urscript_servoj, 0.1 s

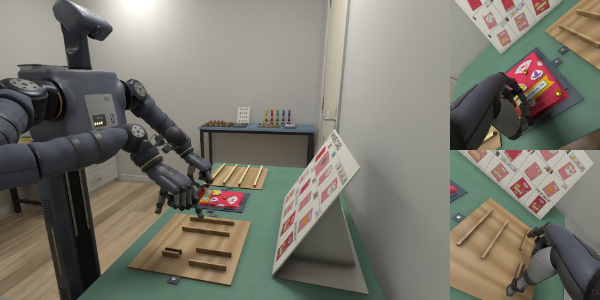R joints 61 54 -75 126 38 -78 68, 488 -175 91, 0 0 -100, 100 7 0, 72, tips 15 -12 123, 15 105 124, 6 44 74, -10 40 66, -21 39 60. L joints 24 39 -53 133 10 -94 64, 416 129 29, 1 -2 -100, -100 -3 -1, 2, tips 17 -35 106, 19 -59 108, 6 -45 63, -10 -43 56, -22 -42 51. Torso joints 677. Camera 798 -727 412, -31 92 -24, 95 31 -2
servoj([1.0732, 0.9387, -1.3022, 2.1987, 0.6631, -1.3626, 1.1864]) # right
rq_move(64) # right
set_thumb([0.015, -0.012, 0.123]) # right
set_index([0.015, 0.105, 0.124]) # right
set_middle([0.006, 0.044, 0.074]) # right
set_ring([-0.010, 0.040, 0.066]) # right
set_little([-0.021, 0.039, 0.060]) # right
servoj([0.4199, 0.6741, -0.9274, 2.3217, 0.1753, -1.6326, 1.1214]) # left
rq_move(249) # left
set_thumb([0.017, -0.035, 0.106]) # left
set_index([0.019, -0.059, 0.108]) # left
set_middle([0.006, -0.045, 0.063]) # left
set_ring([-0.010, -0.043, 0.056]) # left
set_little([-0.022, -0.042, 0.051]) # left
set_torso([0.677])

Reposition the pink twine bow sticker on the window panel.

servoj([1.0741, 0.9388, -1.3013, 2.1994, 0.6647, -1.3632, 1.1861]) # right
set_thumb([0.015, -0.013, 0.123]) # right
set_middle([0.007, 0.043, 0.074]) # right
servoj([0.4277, 0.6134, -0.9746, 2.2900, 0.1265, -1.6787, 1.1399]) # left
rq_move(255) # left
set_thumb([0.018, -0.040, 0.104]) # left
set_index([0.019, -0.054, 0.105]) # left
set_little([-0.022, -0.042, 0.050]) # left
